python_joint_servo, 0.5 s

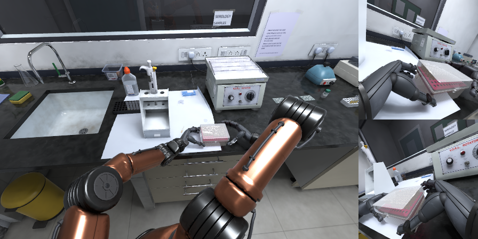R joints 100 41 3 96 76 89 -85, 177 -568 49, 71 64 -28, 69 -70 16, 81, tips 12 -19 98, 18 98 98, 3 98 101, -11 99 97. L joints -40 92 24 69 -67 -28 83, 258 -492 29, -63 -70 -34, -71 69 -11, 79, tips 12 7 104, 18 -88 104, 3 -83 106, -11 -78 102. Torso joints 81. Camera 33 -62 613, 46 -54 -70, -76 -65 0
right.servo_j([1.742, 0.722, 0.055, 1.673, 1.319, 1.549, -1.487])
right.gripper.move(0.081)
right.move_thumb(0.012, -0.019, 0.098)
right.move_index(0.018, 0.098, 0.098)
right.move_middle(0.003, 0.098, 0.101)
right.move_ring(-0.011, 0.099, 0.097)
left.servo_j([-0.690, 1.598, 0.415, 1.199, -1.162, -0.487, 1.440])
left.gripper.move(0.079)
left.move_thumb(0.012, 0.007, 0.104)
left.move_index(0.018, -0.088, 0.104)
left.move_middle(0.003, -0.083, 0.106)
left.move_ring(-0.011, -0.078, 0.102)
torso.move(0.081)

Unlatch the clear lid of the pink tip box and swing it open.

right.servo_j([1.748, 0.716, 0.054, 1.696, 1.332, 1.542, -1.502])
right.gripper.move(0.076)
right.move_thumb(0.013, 0.001, 0.106)
right.move_index(0.018, 0.086, 0.105)
right.move_middle(0.003, 0.085, 0.106)
right.move_ring(-0.011, 0.085, 0.102)
left.servo_j([-0.691, 1.603, 0.413, 1.193, -1.162, -0.489, 1.436])
left.gripper.move(0.065)
left.move_thumb(0.012, -0.040, 0.101)
left.move_index(0.019, -0.068, 0.108)
left.move_middle(0.003, -0.062, 0.104)
left.move_ring(-0.011, -0.077, 0.102)
